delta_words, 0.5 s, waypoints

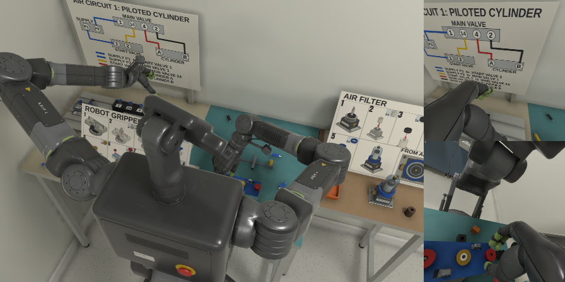R 56 1072 714, -1 100 0, -74 0 -68, 29, tips 15 25 124, 24 69 126, 7 69 126, -10 40 66, -21 39 60. L -212 888 997, 57 81 13, 22 0 -98, 96, tips 15 12 123, 21 -106 124, 4 -106 125, -13 -107 122, -28 -104 102. Base. Camera 1159, 0 77 64, 100 0 0

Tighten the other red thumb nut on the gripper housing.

R right 1 down 3 near 1 ccw 3 close 14t500505500i500491500m500490500r500500500l500500500 L near 1 tipaway 0 B500500500
